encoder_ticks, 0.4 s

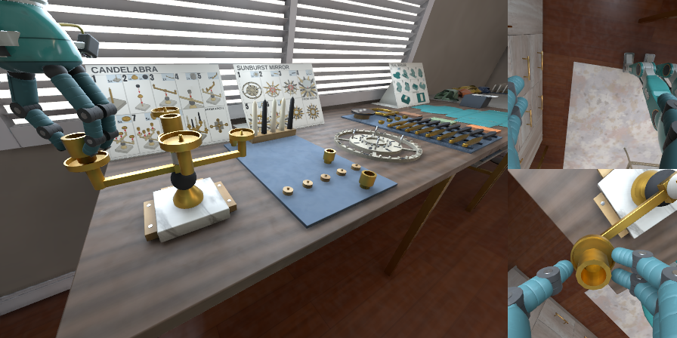R joints 98 26 -69 70 86 -92 -165, 525 16 179, 0 0 -100, -65 -76 0, 37, tips 0 -28 145, 12 27 147, -12 26 146. L joints 88 137 -54 120 -55 102 -77, 221 468 396, 0 0 -100, 0 -100 0, 126, tips 0 75 145, 12 -74 147, -12 -74 147. Torso joints 463. Base. Head -34 30. Camera 182 -50 276, 72 -48 -50, -56 -83 0
3166,2342,1262,2849,3029,997,172,37,0,-28,145,12,27,147,-12,26,146,3046,3607,1432,3412,1425,3213,1172,126,0,75,145,12,-74,147,-12,-74,147,463,0,0,2048,1662,2389

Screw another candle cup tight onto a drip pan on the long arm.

3164,2341,1265,2849,3026,995,239,10,0,-17,145,12,16,147,-12,16,146,3046,3607,1432,3412,1425,3213,1172,126,0,75,145,12,-74,147,-12,-74,147,463,0,0,2048,1662,2389
